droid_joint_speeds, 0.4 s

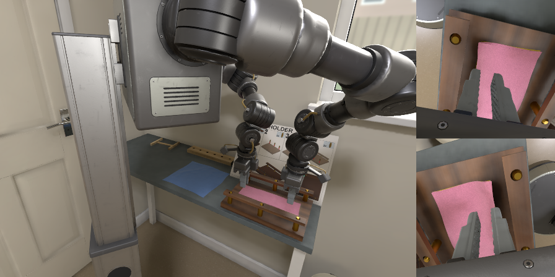R joints 79 15 -124 97 -50 -19 45, 457 -125 109, 9 6 -99, -82 -56 -10, 16. L joints 71 -4 -117 99 -72 -26 139, 356 22 110, 8 6 -99, 82 56 10, 16. Torso joints 932. Base. Camera -77 -573 576, 39 85 -37, 91 -40 3

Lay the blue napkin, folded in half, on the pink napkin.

[0.07, -0.02, 0.03, 0.03, -0.10, 0.09, 0.07, 0.73, 0.07, 0.05, 0.05, 0.11, 0.01, 0.06, 0.02, 0.73, -0.003, 0.000, 0.000, 0.000]
